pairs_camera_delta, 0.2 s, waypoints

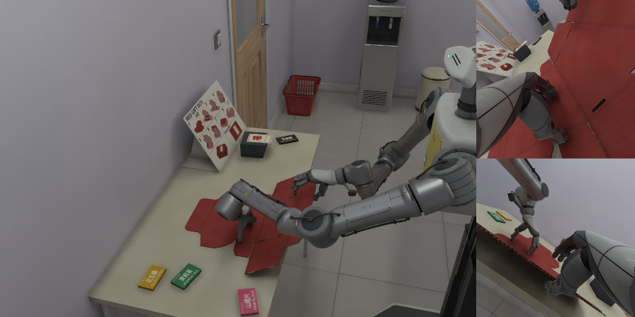R 249 141 1752, -47 67 57, -86 -49 -13, 53, tips 13 17 134, 25 86 135, 6 86 135, -11 87 131. L 27 277 1751, 7 83 55, -28 55 -79, 81, tips 11 -2 134, 25 -99 135, 6 -100 135, -11 -99 131. Base. Camera 2064, -5 -83 -55

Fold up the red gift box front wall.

R: position x=+11 y=+18 z=+8 rotation rx=-0.1 ry=+0.0 rz=+0.0 grip=+2 thumb thumb_x=+0 thumb_y=-1 thumb_z=+0 middle middle_x=+0 middle_y=+0 middle_z=+0 ring ring_x=+0 ring_y=+0 ring_z=+0 | L: position x=+2 y=+11 z=+6 rotation rx=-1.6 ry=+0.3 rz=-0.3 grip=-18 thumb thumb_x=+0 thumb_y=-13 thumb_z=+1 index index_x=+0 index_y=+7 index_z=+1 middle middle_x=+0 middle_y=+4 middle_z=+0 ring ring_x=+0 ring_y=+0 ring_z=+0 | base forward=+0 left=+1 turn_left=+0.0
